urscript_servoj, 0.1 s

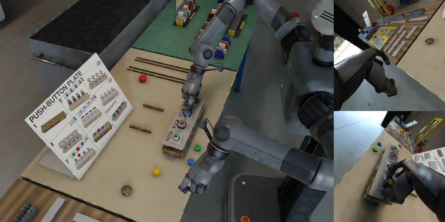R joints 111 67 -124 111 -43 20 140, 490 -37 64, 2 1 -100, 39 92 2, 20, tips 16 22 108, 26 71 109, 6 45 63, -14 42 56. L joints 123 121 -116 123 -114 84 -102, 440 427 151, 0 1 -100, -58 -82 -1, 29, tips 17 -15 108, 27 -77 109, 6 -44 75, -13 -40 67. Torso joints 616. Base. Camera 455 949 991, 10 -70 -71, -99 -14 0
servoj([1.9302, 1.1613, -2.1624, 1.9314, -0.7515, 0.3495, 2.4364]) # right
rq_move(202) # right
set_thumb([0.016, 0.022, 0.108]) # right
set_index([0.026, 0.071, 0.109]) # right
set_middle([0.006, 0.045, 0.063]) # right
set_ring([-0.014, 0.042, 0.056]) # right
servoj([2.1427, 2.1173, -2.0333, 2.1501, -1.9862, 1.4695, -1.7803]) # left
rq_move(179) # left
set_thumb([0.017, -0.015, 0.108]) # left
set_index([0.027, -0.077, 0.109]) # left
set_middle([0.006, -0.044, 0.075]) # left
set_ring([-0.013, -0.040, 0.067]) # left
set_torso([0.616])
set_base([0.000, 0.000, 0.0000])

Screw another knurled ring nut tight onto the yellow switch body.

servoj([1.7835, 1.1690, -2.0019, 1.8578, -0.6817, 0.5189, 2.1621]) # right
rq_move(197) # right
set_thumb([0.016, 0.020, 0.108]) # right
set_ring([-0.013, 0.042, 0.056]) # right
servoj([2.1427, 2.1156, -2.0337, 2.1492, -1.9860, 1.4692, -1.7795]) # left
set_index([0.026, -0.077, 0.109]) # left
set_ring([-0.013, -0.041, 0.066]) # left
set_base([0.000, 0.000, 0.0002])
